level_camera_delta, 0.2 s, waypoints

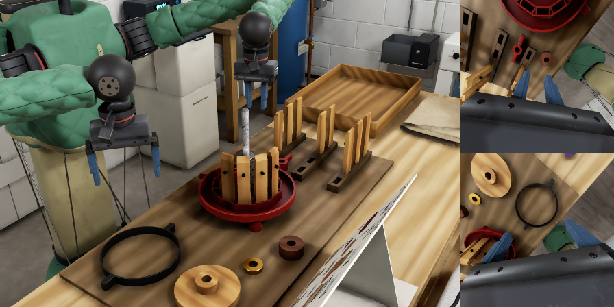R -229 533 875, 0 100 0, -98 0 -19, 110. L 53 562 1278, 0 100 0, -95 0 32, 30. Camera 1629, -2 49 87, 100 3 0

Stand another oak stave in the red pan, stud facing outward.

R500500500500500500500 L546506530500525500500
